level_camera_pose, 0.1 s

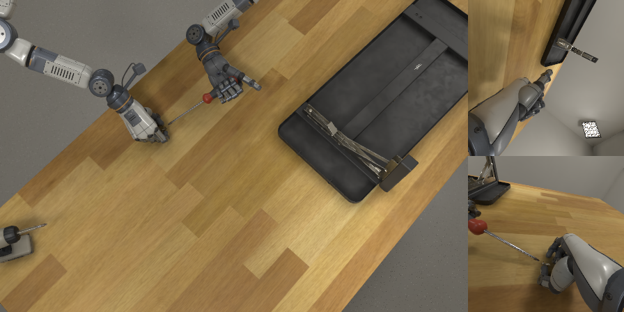R -235 1202 502, 42 90 12, 42 -7 -91, 9, tips 18 30 106, 18 65 108, 7 44 74, -10 41 66, -21 39 59. L -30 1084 551, 18 -51 -84, -53 -77 36, 0, tips 66 -95 80, 22 -36 65, 5 -33 66, -12 -32 66, -28 -38 70. Camera 1205, -3 94 33, 100 3 0
R441800376542590512542493409009t500500500i500500500m500500500r500500500l500500500 L493771388518449416447423536000t500500500i500500500m500500500r500500500l500500500

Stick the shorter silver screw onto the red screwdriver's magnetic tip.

Rt500499500r500500501 L493772390525450417448421533000t498499500i500497494m500496493r501499496l500499499
